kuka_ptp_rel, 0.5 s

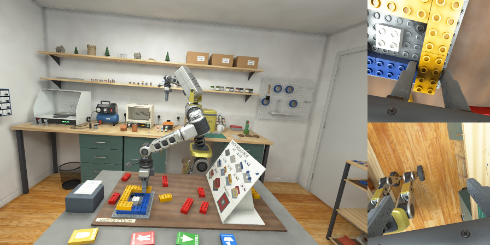R joints 9 127 20 104 -46 105 -156, 297 -358 1283, 0 0 -100, 0 -100 0, 110. L joints 63 93 -92 95 -92 62 4, 310 528 873, 0 0 -100, 2 -100 0, 37. Torso joints 467. Base. Camera 157 1318 1379, -3 -98 -18, -100 1 7

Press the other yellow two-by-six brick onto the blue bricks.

R: PTP_REL {A1 0.15, A2 -0.10, A3 -0.06, A4 0.17, A5 -0.04, A6 -0.01, A7 0.09}
L: PTP_REL {A1 8.43, A2 8.20, A3 2.41, A4 7.01, A5 1.29, A6 9.62, A7 4.26}
L: GRIP(52.4)
